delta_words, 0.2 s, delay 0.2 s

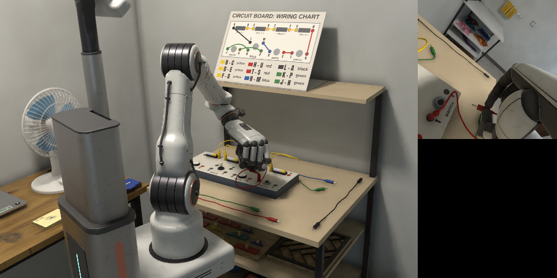R 127 661 1465, 0 98 -21, 73 -14 -67, 0, tips 24 54 155, 26 79 157, 9 64 89, -14 61 80, -31 60 72. Camera 1519, -2 34 94, 100 5 0

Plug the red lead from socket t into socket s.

R left 5 up 7 away 23 tipnear 7 ccw 20 tipleft 4 open 1t501508496i502492495m500500500r500500500l501500500
